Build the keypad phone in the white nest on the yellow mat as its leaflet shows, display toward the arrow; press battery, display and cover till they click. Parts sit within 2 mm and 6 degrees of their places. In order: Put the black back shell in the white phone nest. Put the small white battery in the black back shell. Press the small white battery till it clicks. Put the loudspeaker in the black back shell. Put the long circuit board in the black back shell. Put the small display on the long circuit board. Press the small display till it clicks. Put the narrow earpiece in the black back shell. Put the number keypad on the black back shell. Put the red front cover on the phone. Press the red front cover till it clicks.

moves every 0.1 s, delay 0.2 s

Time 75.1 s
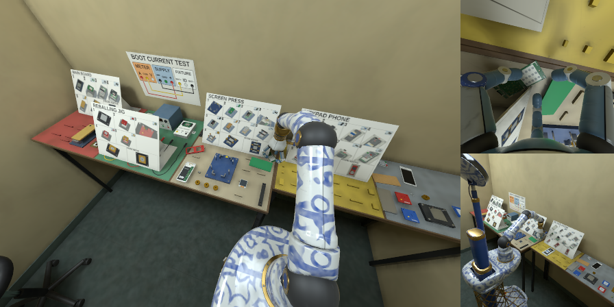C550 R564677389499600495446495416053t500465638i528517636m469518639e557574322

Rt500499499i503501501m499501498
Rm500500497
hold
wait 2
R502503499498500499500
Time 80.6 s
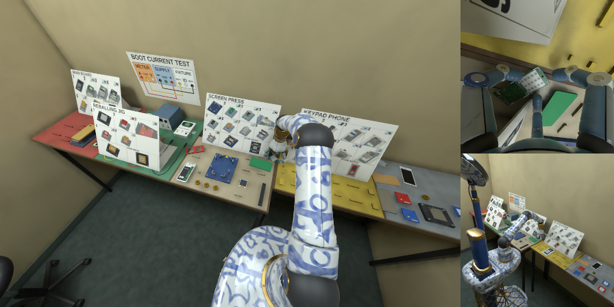C550 R567680390506600495452499412053t500466635i530517636m470517636e556577323

R499505501
R500504501
Rm497498501
hold
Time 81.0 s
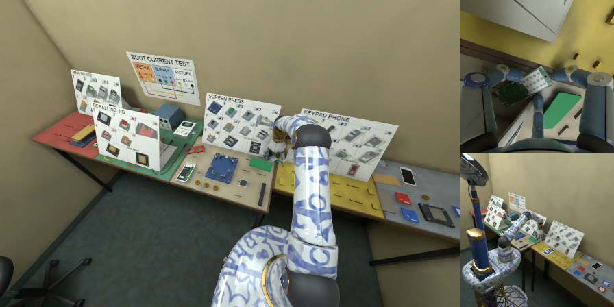C550 R566682391506600496454499411052t500466635i530517636m472519635e556579324

R500502500500500499500m496497501
Rt500499501m495497502
hold
Rm494497502
hold
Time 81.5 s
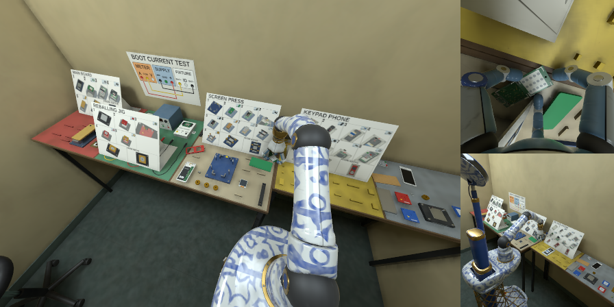C550 R566682391506600496454499411052t500465636i530517636m472518635e556579325

Rm494497502
Rt500502499i498499497m499496499
R500503501t500506497i496498497m502496498
Rm503496498
Ri496498499m503497499
R501501500t500497502i496498500m501498500
Rt500498501i498499499m502497499
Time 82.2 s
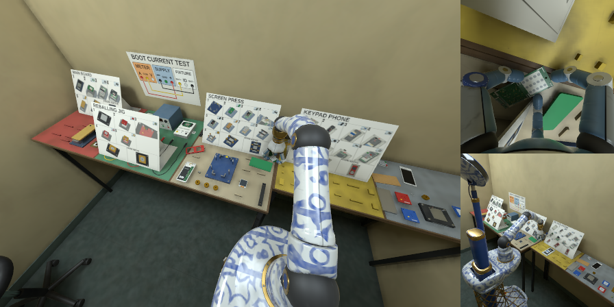C550 R566682391506600496454499411046t500470633i527516633m474516633e556579325

Rt500500501i497498498m503496498
Rt500501500m503497498
Rt500502498i497498498m504497498
Ri498499499m503497499
